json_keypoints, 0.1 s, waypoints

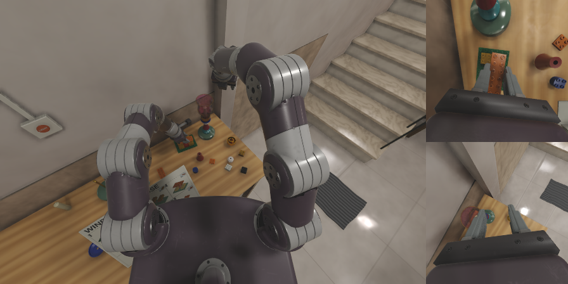R 617 -79 422, 52 -17 -84, -29 -96 1, 48. L 558 144 89, 26 -28 -92, -93 -34 -16, 31. Base. Camera 14 -2 911, 53 -2 -85, -3 -100 0
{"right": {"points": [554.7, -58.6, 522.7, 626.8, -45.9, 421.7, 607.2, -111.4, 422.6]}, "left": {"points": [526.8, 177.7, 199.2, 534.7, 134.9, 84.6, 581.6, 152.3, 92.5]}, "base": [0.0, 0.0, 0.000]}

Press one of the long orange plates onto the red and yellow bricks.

{"right": {"points": [553.8, -58.1, 523.3, 625.9, -45.5, 422.3, 606.3, -111.0, 423.2]}, "left": {"points": [531.0, 173.2, 176.8, 546.9, 132.8, 63.4, 581.3, 146.0, 69.6]}, "base": [-0.5, 0.1, 0.000]}
